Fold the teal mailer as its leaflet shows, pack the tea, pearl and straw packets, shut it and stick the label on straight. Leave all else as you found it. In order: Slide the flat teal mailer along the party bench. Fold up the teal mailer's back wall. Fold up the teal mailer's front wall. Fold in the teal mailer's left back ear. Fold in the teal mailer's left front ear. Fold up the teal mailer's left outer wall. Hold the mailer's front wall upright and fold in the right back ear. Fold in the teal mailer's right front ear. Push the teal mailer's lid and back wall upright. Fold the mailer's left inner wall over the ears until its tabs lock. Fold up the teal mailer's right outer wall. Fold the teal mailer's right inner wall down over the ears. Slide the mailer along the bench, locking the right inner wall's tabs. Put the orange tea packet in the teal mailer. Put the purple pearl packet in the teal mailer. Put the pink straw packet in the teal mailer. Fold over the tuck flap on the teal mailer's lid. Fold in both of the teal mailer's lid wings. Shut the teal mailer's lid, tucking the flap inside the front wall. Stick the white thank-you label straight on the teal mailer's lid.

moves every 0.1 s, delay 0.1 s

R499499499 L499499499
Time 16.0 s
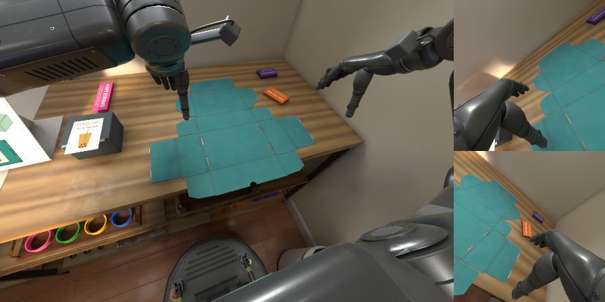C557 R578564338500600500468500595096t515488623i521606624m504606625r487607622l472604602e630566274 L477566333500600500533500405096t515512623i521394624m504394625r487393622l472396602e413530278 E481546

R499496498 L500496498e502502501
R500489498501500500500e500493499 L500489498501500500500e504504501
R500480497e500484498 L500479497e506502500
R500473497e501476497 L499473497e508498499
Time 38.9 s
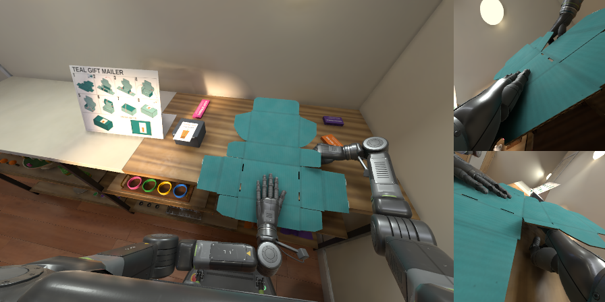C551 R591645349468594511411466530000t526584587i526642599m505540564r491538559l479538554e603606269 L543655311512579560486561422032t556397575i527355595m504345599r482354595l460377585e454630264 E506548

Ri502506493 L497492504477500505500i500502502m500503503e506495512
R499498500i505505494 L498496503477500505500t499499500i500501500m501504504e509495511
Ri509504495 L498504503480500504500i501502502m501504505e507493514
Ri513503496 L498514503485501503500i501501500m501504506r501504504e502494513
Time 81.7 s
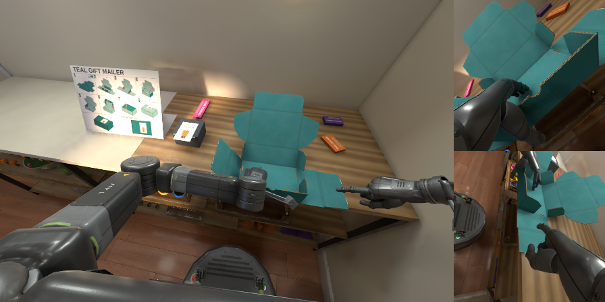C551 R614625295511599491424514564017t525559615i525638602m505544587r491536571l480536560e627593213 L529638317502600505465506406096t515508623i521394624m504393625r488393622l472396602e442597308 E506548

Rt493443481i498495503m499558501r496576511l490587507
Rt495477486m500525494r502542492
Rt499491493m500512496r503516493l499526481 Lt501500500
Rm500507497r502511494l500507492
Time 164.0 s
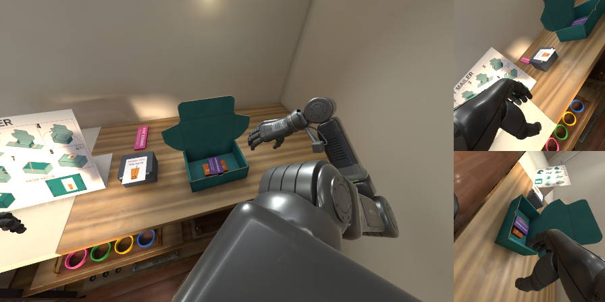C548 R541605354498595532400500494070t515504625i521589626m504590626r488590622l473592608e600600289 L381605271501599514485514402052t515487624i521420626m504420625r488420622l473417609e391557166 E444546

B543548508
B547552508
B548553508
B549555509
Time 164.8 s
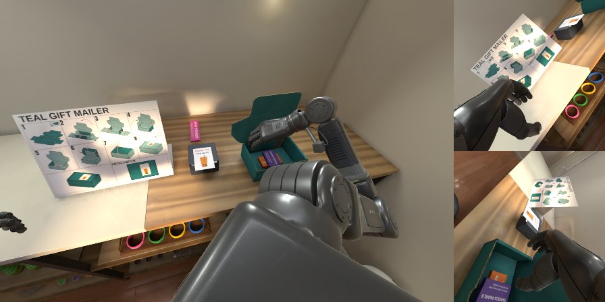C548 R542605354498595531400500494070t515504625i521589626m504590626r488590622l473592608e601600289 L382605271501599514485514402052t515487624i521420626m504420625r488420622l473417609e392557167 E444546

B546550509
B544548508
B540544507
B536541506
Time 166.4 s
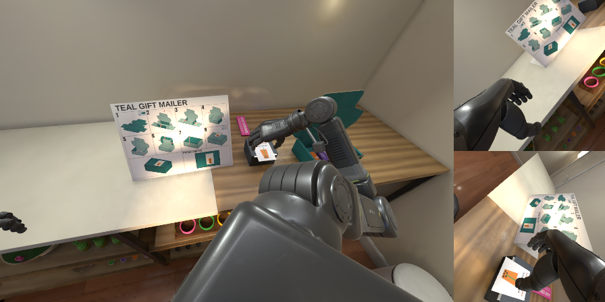C548 R542605354498595531400500494070t515504625i521589626m504590626r488590622l473592608e597600289 L382605271501599514485514402052t515487624i521420626m504420625r488420622l473417609e388557165 E444546

hold
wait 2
R499500501
R499500506500500501500
R499502513e494506509
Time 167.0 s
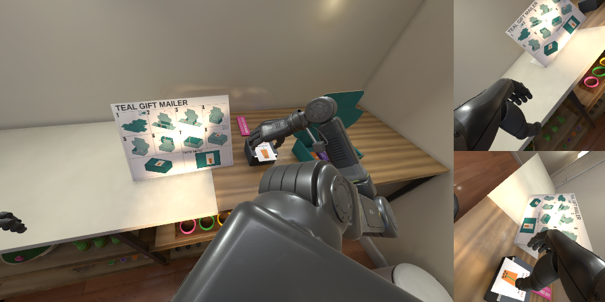C548 R542605354498595531400500494070t515504625i521589626m504590626r488590622l473592608e597600289 L382605271502599514485514402052t515487624i521420626m504420625r488420622l473417609e389557165 E444546

R498504520501501502500e490510514
R497506527501501503500e486513518
R497507533501501504500e483513523
R496508539501500503500e479513528
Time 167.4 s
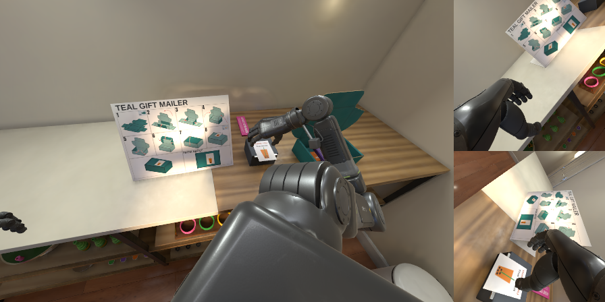C548 R541607362495595532400497495070t515504625i521589626m504590626r488590622l473592608e594603294 L382605271502599514485514402052t515487624i521420626m504420625r488420622l473417609e389557165 E444546

R494510543501500503500e476512532
R491510546501500503500e473510536
R489511547e471508537
R488510548500499501500e469504539
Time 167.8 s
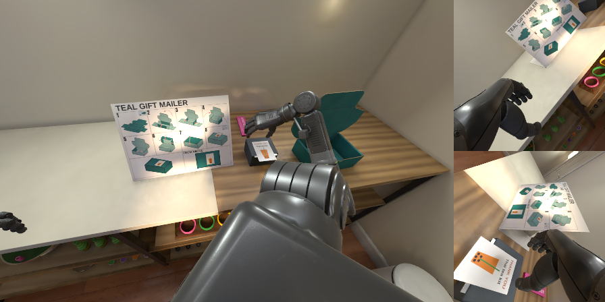C548 R539611379491594533400492495070t515504625i521589626m504590626r488590622l473592608e584608307 L382605271502599514485514402052t515487624i521420626m504420625r488420622l473417609e389557165 E444546

R488508548500498500500e468499540
R488506547500498499500e468494540
R488504543500498498500e470490537
R489501539500498498500e472487535
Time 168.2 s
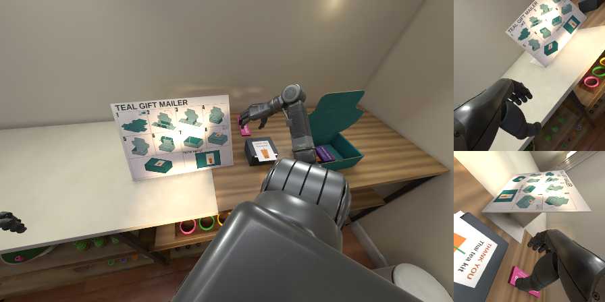C548 R535615398490594532401491493070t515504625i521589626m504590626r488590622l473592608e572608323 L382605271502599514485514402052t515487624i521420626m504420625r488420622l473417609e389557165 E444546

R491499535500497497500e475484532
R494497530499497497500e478482529
R497495526499498497500e481481525
R499494521499499497500e485482520
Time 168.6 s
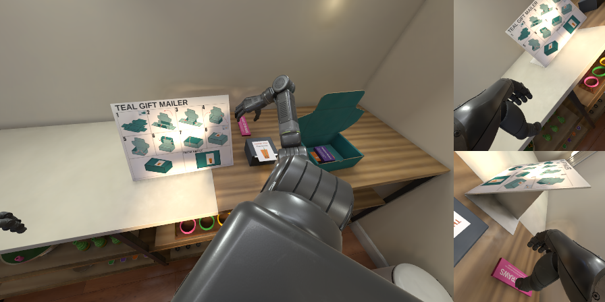C548 R531616413492595530401495489070t515504625i521589626m504590626r488590622l473592608e561601336 L382605271502599514485514402052t515487624i521420626m504420625r488420622l473417609e389557165 E444546

R500494517500499497500e488483517
R501495512499499497500e491485513
R502495509499499498500e493487510
R502496506500499498500e496491507
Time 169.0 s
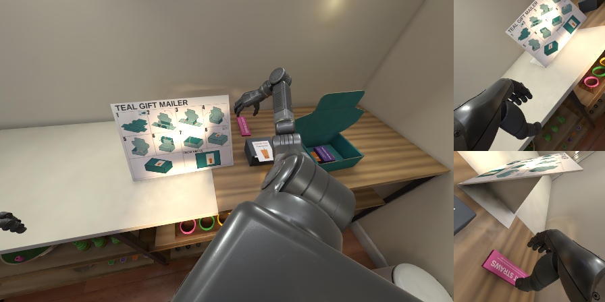C548 R531614421495596528401498487070t515504625i521589626m504590626r488590622l473592608e556594343 L382605271502599514485514402052t515487624i521420626m504420625r488420622l473417609e389557165 E444546

hold
hold
hold
hold
R500499499
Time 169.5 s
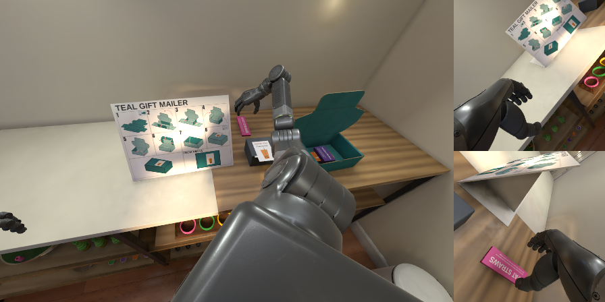C548 R532614422496596528401500487070t515504625i521589626m504590626r488590622l473592608e555592345 L382605271502599514485514402052t515487624i521420626m504420625r488420622l473417609e389557165 E444546

R501498498
hold
hold
hold
R501521498
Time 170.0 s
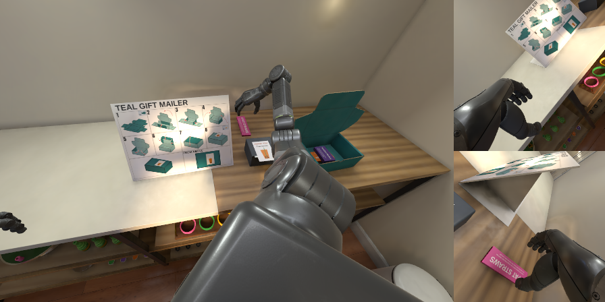C548 R532613422496596528401500487070t515504625i521589626m504590626r488590622l473592608e555592345 L382605271502599514485514402052t515487624i521420626m504420625r488420622l473417609e389557165 E444546

R502543499
R502553499499500500500
R502546500
R500536499
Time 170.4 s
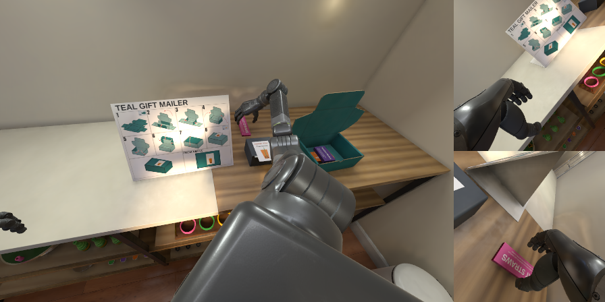C548 R533630422496596527401500487070t515504625i521589626m504590626r488590622l472592608e555597342 L382605271502599514485514402052t515487624i521420626m504420625r488420622l473417609e389557165 E444546

R500528498
R500514499
hold
hold
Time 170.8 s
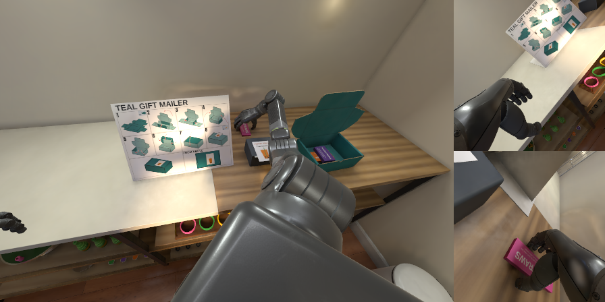C548 R533639422496596527401500486070t515504625i521589625m504590626r488590622l472592608e554599341 L382605271502599514485514402052t515487624i521420626m504420625r488420622l473417609e389557165 E444546

hold
Rt500501500i500497500m500497500r500497500l500495501
Rt500503500i500495500m500495500r500495500l500493501
Rr500495500l500494501
R500500499t500503500i500495500m500495500r500495500l500495500
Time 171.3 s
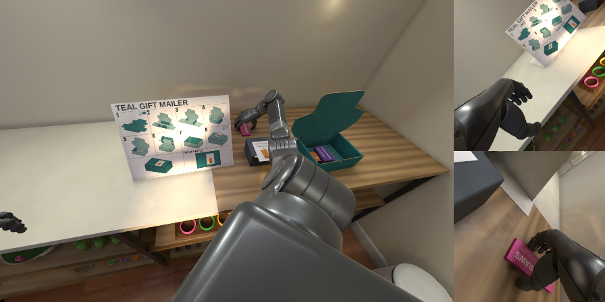C548 R533639422496596527401500486067t515505625i521588625m504586626r488587622l473586609e554599341 L382605271502599514485514402052t515487624i521420626m504420625r488420622l473417609e389557165 E444546

R500500499t500503500i500494500m500495500r500495500l500496500
Rt500503500m500495500r500495500l500496500
Rt500503500i500494501m500495500r500495500l500496500
Rt500503500m500495500r500495500l500496500
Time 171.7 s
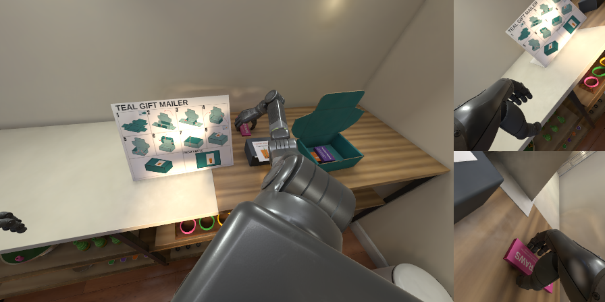C548 R533639422496596527401499486059t515509625i521586625m504580626r488581622l473581609e554599341 L382605271502599514485514402052t515487624i521420626m504420625r488420622l473417609e389557165 E444546

Rt500504500i500495500m500495500r500495500l500496500
Rt500504500i501497500m500494500r500495500l500496500
Rt500504500i501497500m500494500r500495500l500496500
Rt500499500i501496500m500499500r500495500l500496500
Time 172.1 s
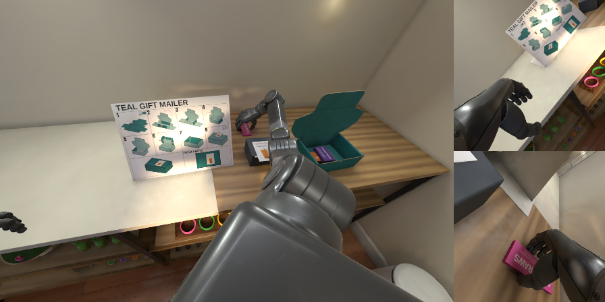C548 R533639422496596527401499486052t515512625i520584626m504575626r488575622l472575609e554599341 L382605271502599514485514402052t515487624i521420626m504420625r488420622l473417609e389557165 E444546

Rr500495500l500496500
Rr500495500l500495500
Ri500495500r500495500l500495500
Rr500495500l500495500
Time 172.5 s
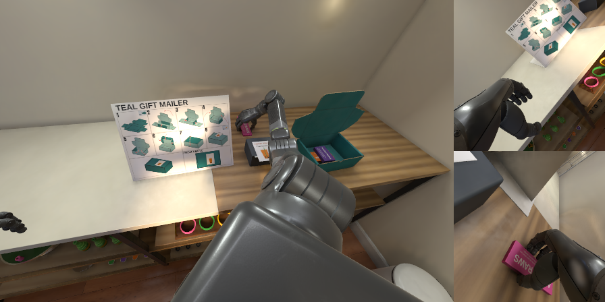C548 R533639422496596527401499487054t515510625i521584625m504575626r488569622l472570609e554599341 L382605271502599514485514402052t515487624i521420626m504420625r488420622l473417609e389557165 E444546

Rr500501500l500495500
Ri500495500r500501500l500494500
Rl500494500
Rl500494500
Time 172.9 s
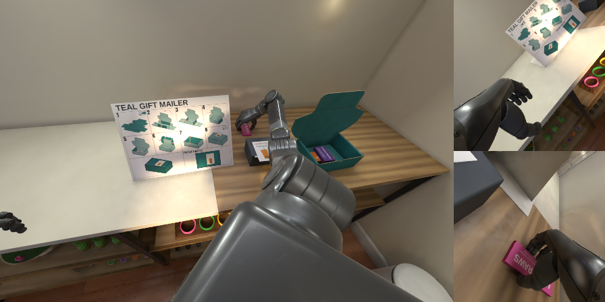C548 R533639422496596527401499486053t515510625i520582626m504575626r488568622l472563609e554599341 L382605271502599514485514402052t515487624i521420626m504420625r488420622l473417609e389557165 E444546

Ri501495500l500494500
Rl500494500
Rl500495500
Ri500495500
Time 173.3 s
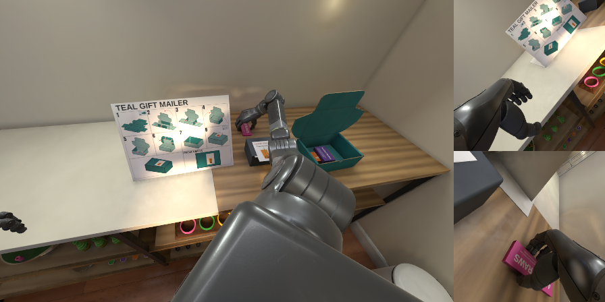C548 R533639422496596527401499487052t515510625i521581626m504575626r488568622l472555610e554599341 L382605271502599514485514402052t515487624i521420626m504420625r488420622l473417609e389557165 E444546

hold
Rt500504500i500499500m500499500r500503500l500505500
Rt500511499i500497499m500497499l501520500
Rt500518498i500493499m500494499r500502500
Rt500519497i500490499m500492498r500499499
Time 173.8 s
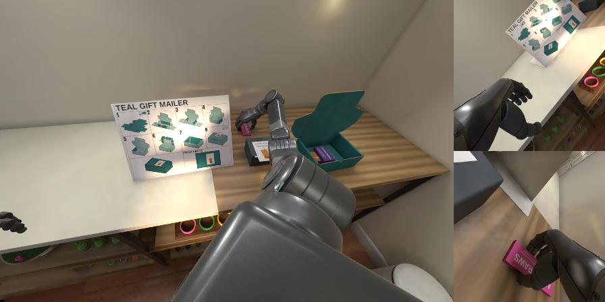C548 R533639422496596527401499487049t516513625i520580625m504575626r488571622l472560610e554599341 L382605271502599514485514402052t515487624i521420626m504420625r488420622l473417609e389557165 E444546

Rt500516497m500490497
Rt500517497i500490499m500487497r500497499l500498500
Rr500498500
hold
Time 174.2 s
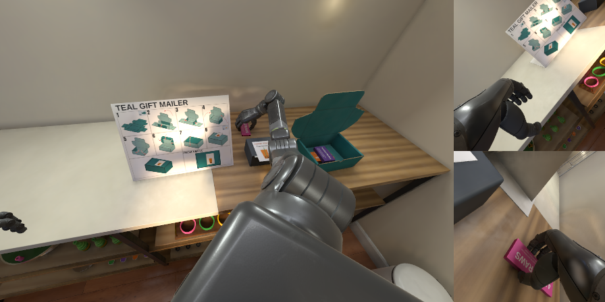C548 R533639422496596527401499486044t516517624i520576625m504575626r487570621l473572610e554599341 L382605271502599514485514402052t515487624i521420626m504420625r488420622l473417609e389557165 E444546

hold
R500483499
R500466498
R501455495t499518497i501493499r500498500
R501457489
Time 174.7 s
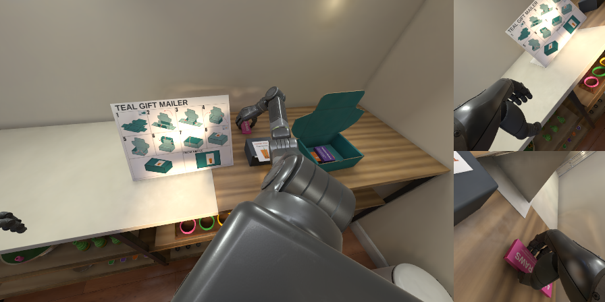C548 R533633422496596527401500486043t516516624i520575625m504574626r487569621l473571610e555598341 L382605271502599514485514402052t515487624i521420626m504420625r488420622l473417609e389557165 E444546

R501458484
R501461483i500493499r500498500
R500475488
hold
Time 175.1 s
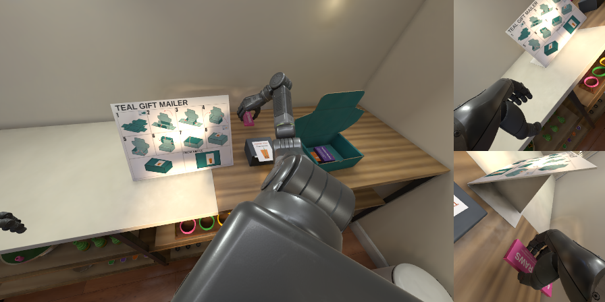C548 R533617417497596527401500487044t516516624i521575625m504574626r487567621l473571610e557598341 L382605271502599514485514402052t515487624i521420626m504420625r488420622l473417609e389557165 E444546

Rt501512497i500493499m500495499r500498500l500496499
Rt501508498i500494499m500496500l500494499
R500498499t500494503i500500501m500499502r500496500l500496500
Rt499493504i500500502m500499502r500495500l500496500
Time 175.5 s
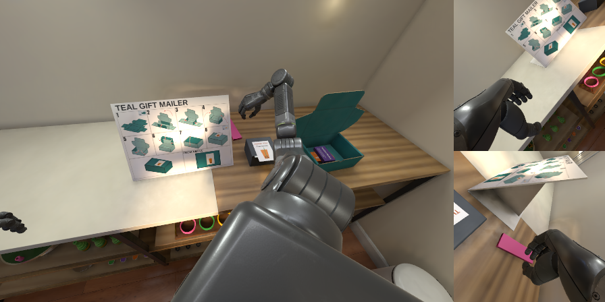C548 R533615416496596527401500487011t516537621i521565624m504562623r488565621l473567609e558598340 L382605271502599514485514402052t515487624i521420626m504420625r488420622l473417609e389557165 E444546

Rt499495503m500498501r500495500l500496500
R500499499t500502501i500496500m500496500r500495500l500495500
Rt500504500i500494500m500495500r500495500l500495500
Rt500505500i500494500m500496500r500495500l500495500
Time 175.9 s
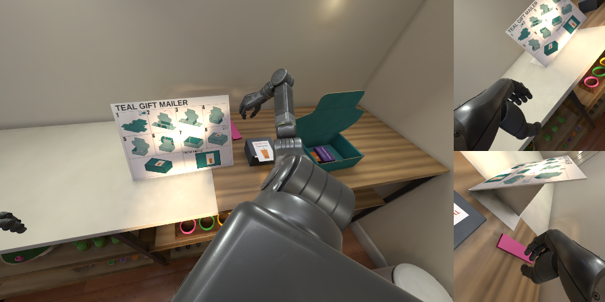C548 R533615416496596527401500487015t515531624i521565626m504559625r487559622l472562609e558598341 L382605271502599514485514402052t515487624i521420626m504420625r488420622l473417609e389557165 E444546

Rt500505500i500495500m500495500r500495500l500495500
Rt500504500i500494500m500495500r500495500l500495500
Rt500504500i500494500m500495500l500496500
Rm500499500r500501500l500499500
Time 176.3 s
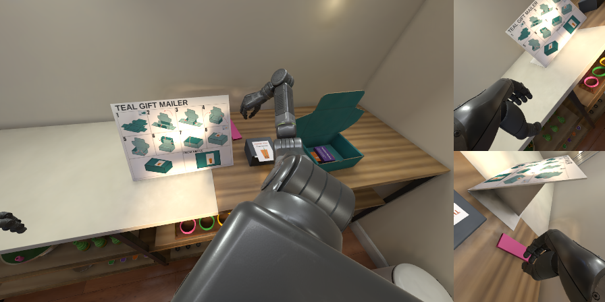C548 R533615416496596527401500487003t515537624i521558626m504553625r487553622l472555609e558598341 L382605271502599514485514402052t515487624i521420626m504420625r488420622l473417609e389557165 E444546

R496500500499499500500t500493500i500507499m500511500r500508499l500508500
R491503501498497500500t500487500i500514500m500512500r500514500l500515500e504492504
R488505502497495500500t500482500i500516500m500514500r500516500l500519500e504489506
R487506501496494500500t500482500i500518500m500514500r500517501l500517500
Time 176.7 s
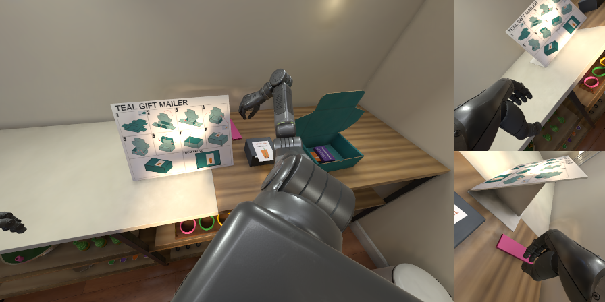C548 R532615416496597525401500485012t515533624i521561625m504560625r487559621l472561609e558597341 L382605271502599514485514402052t515487624i521420626m504420625r488420622l473417609e389557165 E444546

R486507501496495500500t500482500i500518500m500517500r500518500l499519500
R486506502496495500500t500482500i500519500m500519501r500520500l500518499
R486507502496495500500m500517500r500515500
R487506502496494500500r500509500l501505499
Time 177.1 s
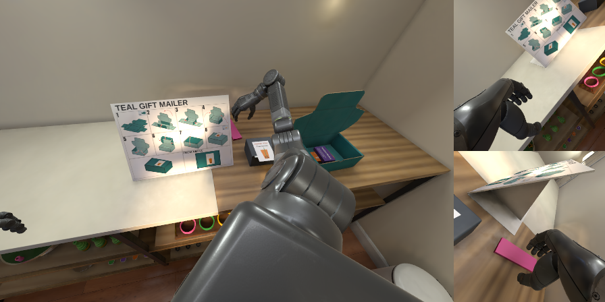C548 R526619417495598519403499477056t515510625i521584626m504579626r487582622l471587609e556593344 L382605271502599514485514402052t515487624i521420626m504420625r488420622l473417609e389557165 E444546

R487507502496494499500l501502499
R487506502497495499500
R486506502497495500500
R486506502496495500500
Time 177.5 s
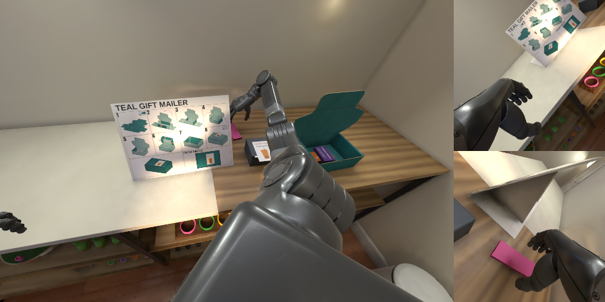C548 R521622418494599513405498470071t515503625i521590626m504590625r487591622l473590609e551588348 L382605271502599514485514402052t515487624i521420626m504420625r488420622l473417609e389557165 E444546

R489505501497496500500l499503499
hold
hold
hold
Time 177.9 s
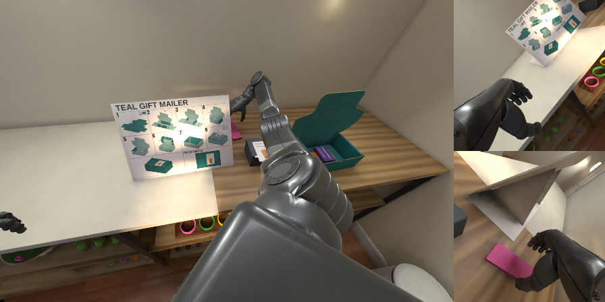C548 R517625418494599509406497465071t515503625i521590626m504590625r487591622l473590609e546584351 L382605271502599514485514402052t515487624i521420626m504420625r488420622l473417609e389557165 E444546

hold
R500501499
R500517499
R500532499
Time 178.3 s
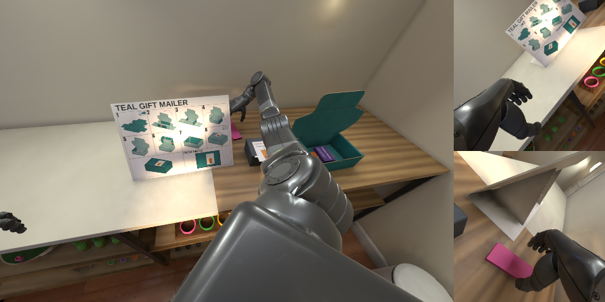C548 R517625419494599509406497465071t515503625i521590626m504590625r487591622l473590609e546584351 L382605271502599514485514402052t515487624i521420626m504420625r488420622l473417609e389557165 E444546

R501532499
R500521499
R500514499
R500512498
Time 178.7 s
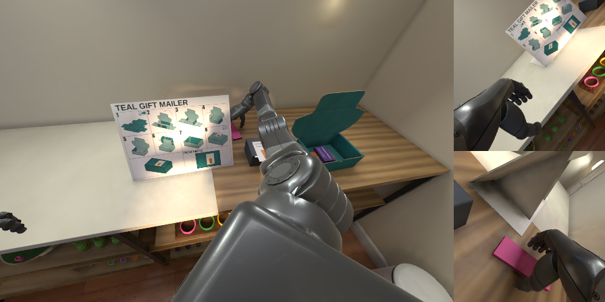C548 R517636419494599509406497465071t515503625i521590626m504590625r487591622l473590609e544586351 L382605271502599514485514402052t515487624i521420626m504420625r488420622l473417609e389557165 E444546

R500506499
hold
hold
hold
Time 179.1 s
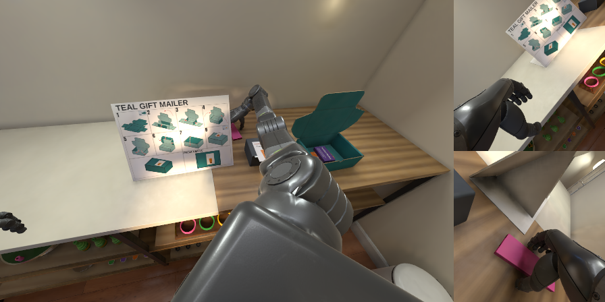C548 R517639419494599509406498465072t515503624i521590626m504590625r487591622l473590609e543586351 L382605271502599514485514402052t515487624i521420626m504420625r488420622l473417609e389557165 E444546

R500501499499501499500t500505500i500496500m500495500r500495500l500495500
R500502499498501498500l500495500
R500501499498500498500t500505500i500496500m500495500r500495500l500497500
Rt500505500i500496500m500495500r500495500l499502499
Rt500505500i500495500m500495500r500495500l499503498
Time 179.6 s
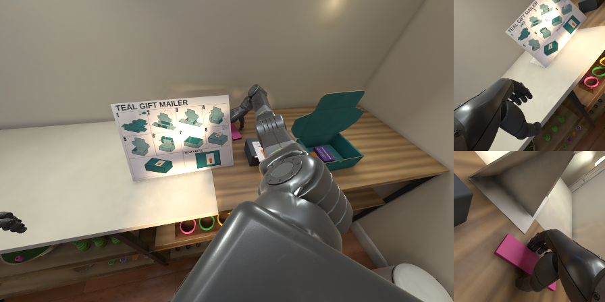C548 R517640419496600508406499466066t515505624i521588625m504585625r487586622l474583611e542585352 L382605271502599514485514402052t515487624i521420626m504420625r488420622l473417609e389557165 E444546

Rt500505500m500495500r500495500l499505498
Rt500506500i500495500m500495500r500495500l499508498
Ri500495500m500495500r500495500
Rt500506500i500495500m500495500r500495500
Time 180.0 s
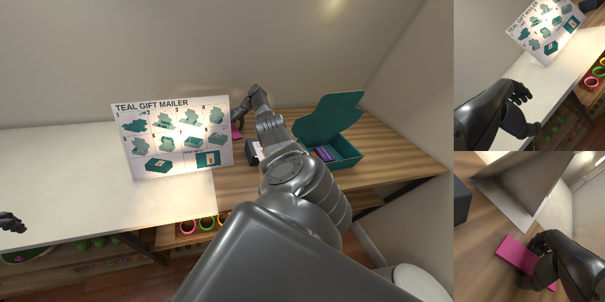C548 R517640419496600508406499466059t515508624i521585625m504579625r487580622l473585610e542584352 L382605271502599514485514402052t515487624i521420626m504420625r488420622l473417609e389557165 E444546

Ri500495500m500495500r500495500
Rt501506500i500495500m500495500r500495500
Ri500495500m500495500r500495500
Rt501501500i500495500m500500499r500494500
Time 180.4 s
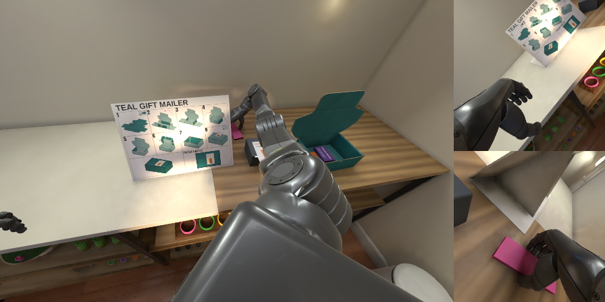C548 R517639419496600508406499466052t514511624i521582625m504574626r487574622l472590609e542584352 L382605271502599514485514402052t515487624i521420626m504420625r488420622l473417609e389557165 E444546

Ri500495500m500501500r500500499
Ri500495500
Ri500495500
R501500499i500495500
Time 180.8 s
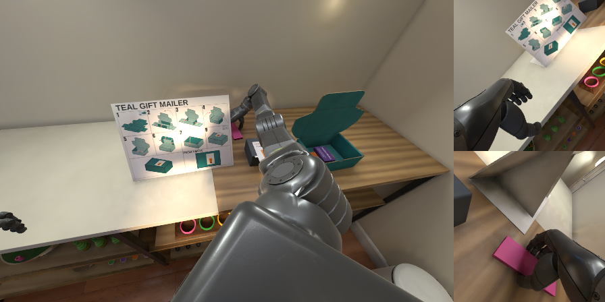C548 R517639419496600507406499465051t515510624i521579625m504574626r487573621l472590609e542584352 L382605271502599514485514402052t515487624i521420626m504420625r488420622l473417609e389557165 E444546

R501499499i500495500r500501501
R501498499t500501500i500495500
R501494499i500494500
R501489499i500494500
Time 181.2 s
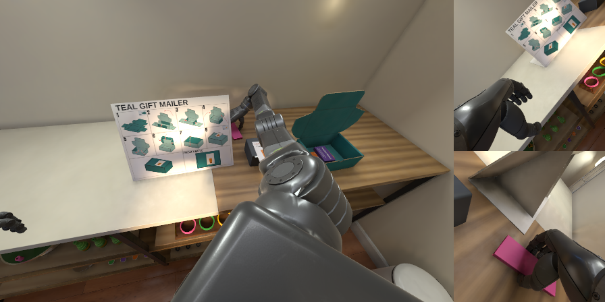C548 R517639419496600507406499466049t515511624i521575626m504574626r487574622l472590609e542584352 L382605271502599514485514402052t515487624i521420626m504420625r488420622l473417609e389557165 E444546

R500481498t500504500i500499499m500498499r500499500
R500474497t501510500i500498499m500497499r500498499
R503467494t501515499i500495499m500496499r500497499
R506462491t501515499i500493499
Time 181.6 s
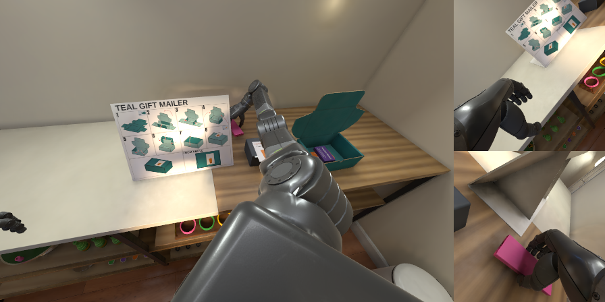C548 R517633419497600507406499466047t515511624i521573625m504573625r487573622l472590609e544585351 L382605271502599514485514402052t515487624i521420626m504420625r488420622l473417609e389557165 E444546

R510458486i500492499m500495499
R511459484i500491499e524500494
R508472488m500494499e520497495
R503489494
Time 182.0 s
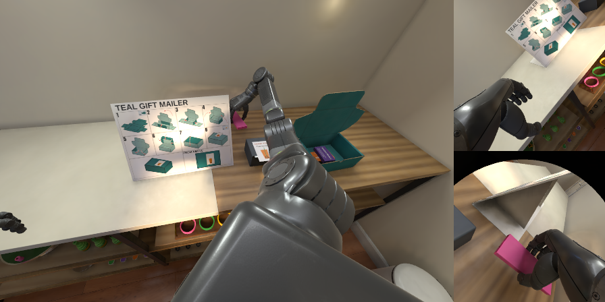C548 R520618414497600508406499466044t515514625i521573626m504573625r487571621l472590609e551586349 L382605271502599514485514402052t515487624i521420626m504420625r488420622l473417609e389557165 E444546

R500498498
hold
hold
R507493487504502501500
